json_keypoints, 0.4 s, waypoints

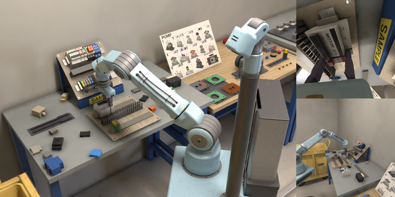R 571 -341 77, 0 0 -100, 72 -69 0, 48. Base. Camera 62 1122 1089, 16 -82 -55, -98 -17 -3
{"arm": {"points": [571.8, -340.4, 196.6, 547.1, -317.4, 76.6, 595.8, -364.3, 76.6]}, "base": [0.0, 0.0, 0.000]}

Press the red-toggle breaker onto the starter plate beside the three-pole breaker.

{"arm": {"points": [572.6, -341.1, 208.3, 545.3, -315.4, 88.3, 599.5, -367.5, 88.3]}, "base": [0.0, -0.1, 0.000]}
